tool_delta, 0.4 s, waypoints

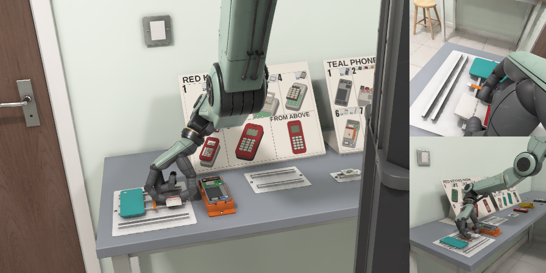R -116 539 927, 6 90 -43, -99 0 -13, 18, tips 23 29 129, 23 81 131, 8 52 83, -13 48 74. Base. Camera 1350, -2 37 93, 100 6 0

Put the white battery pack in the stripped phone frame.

R506500489500500500485t500506497i501492497m500500494r500501497 B500500500
